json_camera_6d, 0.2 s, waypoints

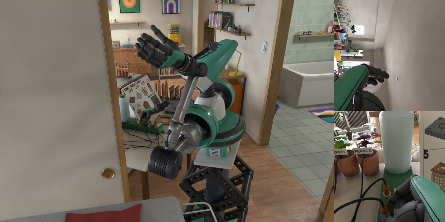R -176 84 1789, -41 91 -12, -78 -28 56, 1, tips 17 35 123, 17 56 124, 6 45 63, -10 43 56, -22 42 51. L -49 -221 696, -72 -64 -25, 17 -52 84, 96, tips 15 12 123, 21 -106 124, 4 -106 125, -13 -107 122, -28 -104 102. Base. Camera 891, -3 -91 -42
{"right": {"position": [-0.176, 0.084, 1.789], "rotation": [-0.476, -0.322, -0.818, -0.779, -0.277, 0.562], "gripper": 0.001, "thumb": [0.017, 0.035, 0.123], "index": [0.017, 0.056, 0.124], "middle": [0.006, 0.045, 0.063], "ring": [-0.010, 0.043, 0.056], "little": [-0.022, 0.042, 0.051]}, "left": {"position": [-0.049, -0.221, 0.696], "rotation": [0.668, -0.565, -0.483, 0.170, -0.516, 0.839], "gripper": 0.096, "thumb": [0.015, 0.012, 0.123], "index": [0.021, -0.106, 0.124], "middle": [0.004, -0.106, 0.125], "ring": [-0.013, -0.107, 0.122], "little": [-0.028, -0.104, 0.102]}, "base": [0.000, 0.000, 0.000]}

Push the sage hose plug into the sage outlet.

{"right": {"position": [-0.175, 0.096, 1.793], "rotation": [-0.484, -0.314, -0.817, -0.780, -0.269, 0.566], "gripper": 0.000, "thumb": [0.018, 0.062, 0.111], "index": [0.021, 0.033, 0.112], "middle": [0.006, 0.045, 0.063], "ring": [-0.010, 0.043, 0.056], "little": [-0.022, 0.042, 0.051]}, "left": {"position": [-0.051, -0.222, 0.697], "rotation": [0.667, -0.567, -0.483, 0.170, -0.515, 0.840], "gripper": 0.096, "thumb": [0.015, 0.012, 0.123], "index": [0.021, -0.106, 0.124], "middle": [0.004, -0.106, 0.125], "ring": [-0.013, -0.107, 0.122], "little": [-0.028, -0.104, 0.102]}, "base": [0.000, 0.000, 0.000]}
